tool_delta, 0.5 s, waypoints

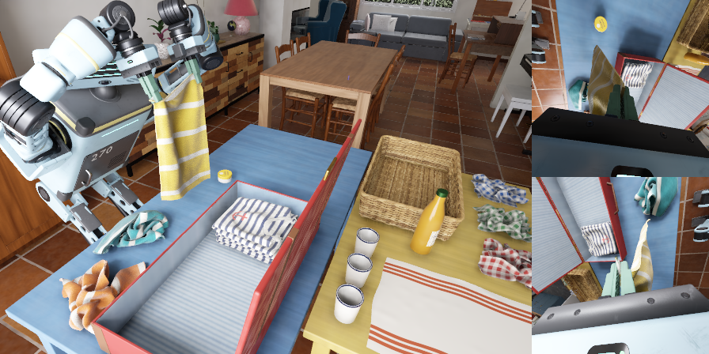R -290 320 883, 36 93 -10, -83 37 41, 4. L -207 317 1058, 32 92 -23, 83 -38 -40, 3. Base. Camera 740, 2 54 84, 100 -4 0

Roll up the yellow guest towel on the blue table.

R500493498505500501496 L501506497495500499497
